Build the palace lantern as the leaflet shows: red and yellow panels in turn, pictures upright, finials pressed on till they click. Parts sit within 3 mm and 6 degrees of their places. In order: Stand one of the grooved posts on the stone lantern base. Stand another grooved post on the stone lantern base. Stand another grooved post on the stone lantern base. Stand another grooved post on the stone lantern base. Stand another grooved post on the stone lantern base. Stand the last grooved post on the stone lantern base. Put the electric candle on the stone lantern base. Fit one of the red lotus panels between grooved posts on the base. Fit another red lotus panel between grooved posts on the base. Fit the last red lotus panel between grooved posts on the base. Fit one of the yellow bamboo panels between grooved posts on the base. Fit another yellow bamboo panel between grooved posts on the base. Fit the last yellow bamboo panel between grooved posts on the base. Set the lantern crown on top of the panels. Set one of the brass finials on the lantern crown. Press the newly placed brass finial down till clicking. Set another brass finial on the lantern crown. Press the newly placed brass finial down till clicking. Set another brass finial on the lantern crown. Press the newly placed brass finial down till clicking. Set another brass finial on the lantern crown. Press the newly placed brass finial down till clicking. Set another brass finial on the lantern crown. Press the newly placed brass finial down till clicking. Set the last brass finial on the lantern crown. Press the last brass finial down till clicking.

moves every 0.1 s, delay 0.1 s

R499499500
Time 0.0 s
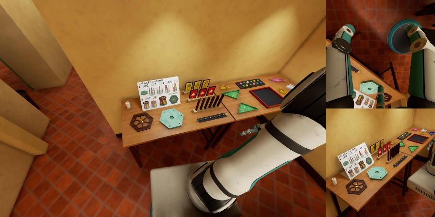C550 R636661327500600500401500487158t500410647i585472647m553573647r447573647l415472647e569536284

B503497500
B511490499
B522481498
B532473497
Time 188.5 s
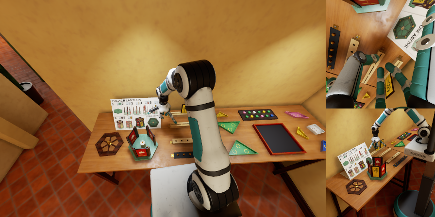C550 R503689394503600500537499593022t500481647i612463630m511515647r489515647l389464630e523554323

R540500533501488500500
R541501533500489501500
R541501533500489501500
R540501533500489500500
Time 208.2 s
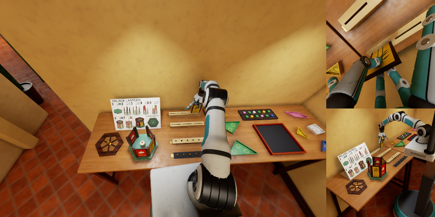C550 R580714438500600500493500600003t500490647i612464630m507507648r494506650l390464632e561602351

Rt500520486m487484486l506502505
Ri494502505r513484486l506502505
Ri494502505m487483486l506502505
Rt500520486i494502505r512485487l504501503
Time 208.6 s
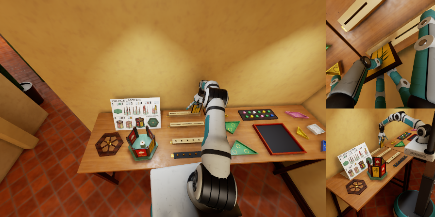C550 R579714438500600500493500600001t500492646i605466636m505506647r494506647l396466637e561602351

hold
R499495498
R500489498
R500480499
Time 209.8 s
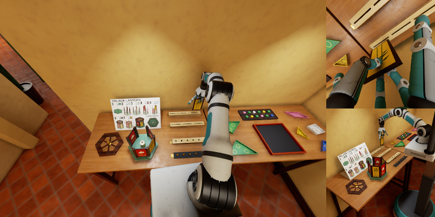C550 R579695438500600500493500600001t500492646i600467640m505506647r494507647l401468640e560589347

R492496495500497500500l506502503
R479491488500490500500
R466487481500482499500m487482485r512486489l506502503
R457485477500476499500
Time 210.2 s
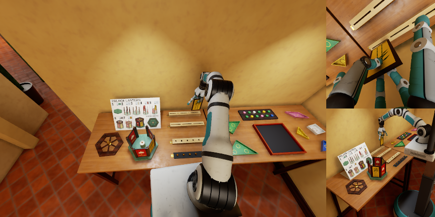C550 R575694436500600500486500599001t500493646i600467640m505507647r494507647l406469643e558585346

R453484475500472500500
R453483474499469500500
R453484475499467500500
R454484475499465500500
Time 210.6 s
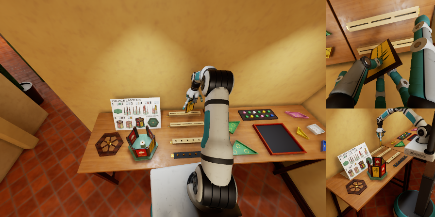C550 R556687426501600500448500585001t500493646i600467640m505507647r494507648l410471645e548570340

R456484476499465500500
R457485476499465500500
R458486477499464500500
R459486478499464500500r511487489l501500500
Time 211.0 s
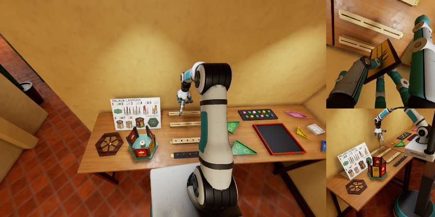C550 R536681416501600500412501547001t500493646i600467640m505507647r494507648l410471645e539559332

R460485478499465500500
R460485478499465500500t499520485m486482484
R460486478499465501500
R461486478499464501500
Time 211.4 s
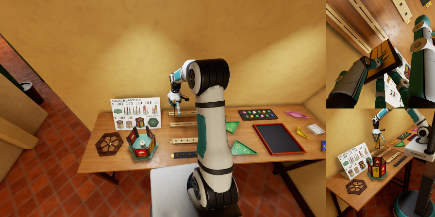C550 R518675406502600500400502494001t500493645i600467640m505507647r494507648l411471645e532553324

R461486478499464500500
R460486478499465500500
R459485477499465500500
R458485476498465501500t499519487m486481484
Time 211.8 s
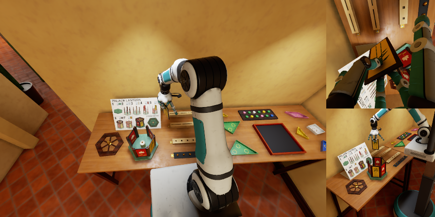C550 R500669397502600500418502443001t500493645i600467640m505507647r494507648l411471645e525548317

R456484476498465501500
R455484476499465500500
R455484475499466500500t499520486m486481483r511487490
R455484475499469501500
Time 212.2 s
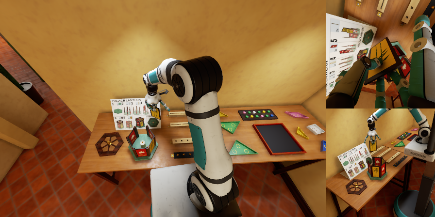C550 R481663387503600499458500409001t500493645i600467640m505507647r494507648l411471645e519545311

R458486476499473501500
R463490480499478501500
R471494484499484501500t499519486m486480483
R479498488499489500500t499519486r511487490
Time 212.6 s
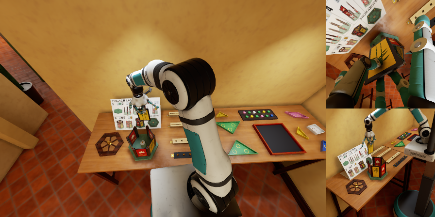C550 R462658377503600499499499400001t500493645i600467640m505507647r494508648l411471645e514544306

R488500492500494500500t499519486
R496500496t499519486
R501499498500500501500t499519486
Rt499519486
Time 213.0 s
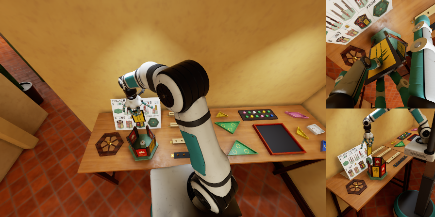C550 R456658373503600499510499400001t500493645i600467640m505507647r494508648l411471645e511545305

Rt499519486m485480482r511488490
Rt499519486
Rt498519486
R503499499t498519486
Rt498519486
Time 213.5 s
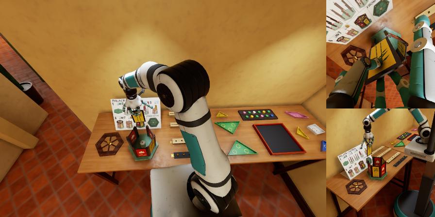C550 R456658373502600499510499400001t500493645i600467640m505507647r494508648l411471645e511545305

Rt498519486
Rt498519487
Rt498519487r511488491
R501499500499500500500t498519487
R501503500495500500500t498519486
R502507501491501500500t498519486
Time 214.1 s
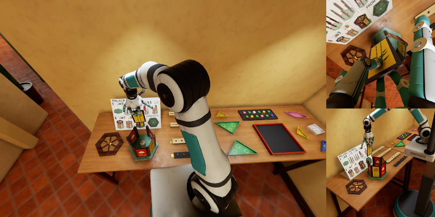C550 R456658374503600498510498400001t500493645i600467640m505507647r494508648l411471645e511545305

R502510501493501501500t498519486
R501509499497500501500t498519486m485479481
R502505498t498519486
Rt498519486
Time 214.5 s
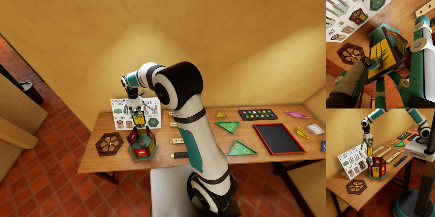C550 R456662374502599489509489401001t500494645i600467640m505507647r494508648l411471645e509549309

Rt498519486
R501498499t498519486
Rt498519486m484479481
Rt498519486r511489491
R501502499t498519486
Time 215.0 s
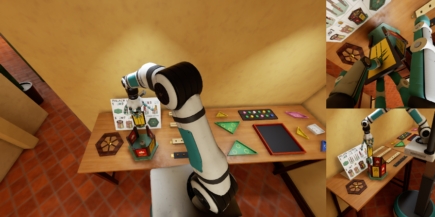C550 R456662374502599489509489401001t500494645i600467640m505507647r494508648l411471645e509549310

R500506499t498519487
R500511498t498519487
R501513499t498519487
R502514499t498519486
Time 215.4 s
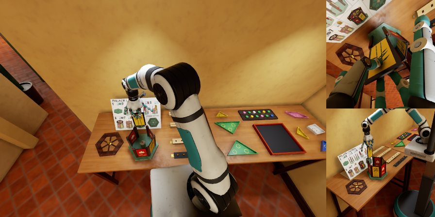C550 R456666373502599489509489401001t500494645i600467640m505507647r494508648l411471645e508550311

R502512499t498519486r510489491
R501511499t498519486
R501512498t498519486
R501509498t498519486
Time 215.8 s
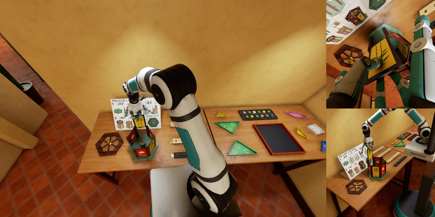C550 R456672374502599489509489401001t500494645i600467640m505507647r494508648l411471645e507552313

R502503499t498519486m484478480
R502500499t497519486
Rt497519486
Rt497519486
Rt497519487
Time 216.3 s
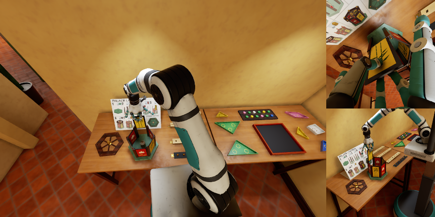C550 R456674373502599489509489401001t500494645i600467640m505507647r494508648l411471645e506553314

R501507499t497519487
R501523499t497519487
R501534499t497519486r510490492
R502535499t497519486
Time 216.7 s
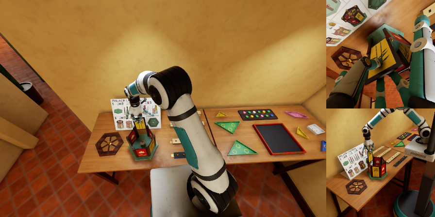C550 R456681373502599489509489401001t500494645i600467640m505507647r494508648l411471645e505555315

R502532499t497519486
R502529499t497519487
R502527499t497519486
R502524499t497519486m483478479
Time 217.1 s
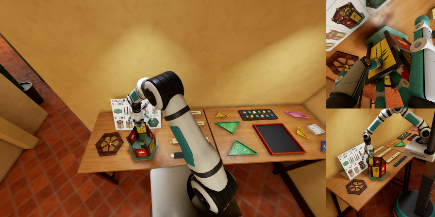C550 R456695373502599489509489401001t500494645i600467640m505507647r494508648l411471645e501562320

R501522499t497519486
R501520499t497519486
R501517499t497519486
R501514500t497519486
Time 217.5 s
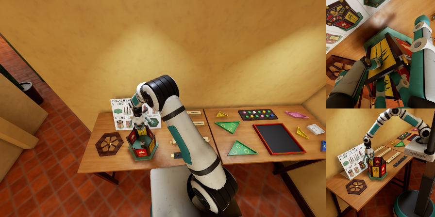C550 R456705373502599489509489401001t500494645i600467640m505507647r494508648l411471645e498568324

R502510499t497519486
R502504499t497519486
Rt497519486
Rt497519487
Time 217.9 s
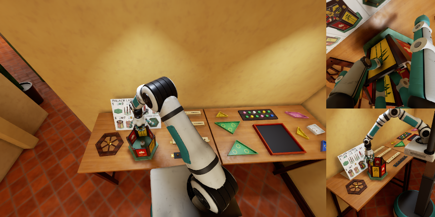C550 R456709373502599489509489401001t500494645i600467640m505507647r494508648l411471645e497571325

Rt497519487
Rt498510494m491488491r505495496
R501498499t500500499m500499500r500499500
Rt500499500m500501500r500501500
hold
Rt500500499m500500499r500501499
Rt500499499i501500499m500500499r500501499l498500499
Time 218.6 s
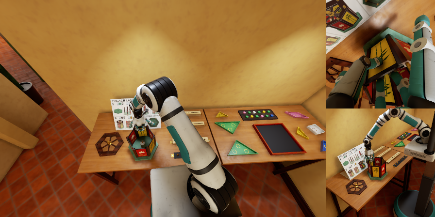C550 R456709373502599489509489401005t500492646i600467640m506509648r492510649l411471645e497571325

Rt500495499m503503499r498504499l497499499
Rt500489500i507498494m504506499r496506499l487496493
Rt500490501i510497492m504506499l484495491
R501498499t500495501i510497492m503504500r498503499l485495490
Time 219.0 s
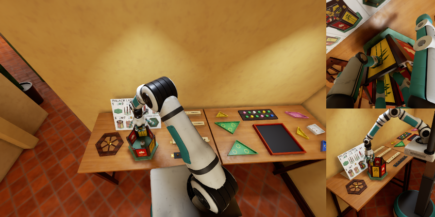C550 R456709373502599489509489401016t500484645i603467637m509513646r490513647l403468641e497571325

R501493499t500499501i507498494l489497491
R501487499i504499496l495499496
R501481499i503499498l493498494
R502477499
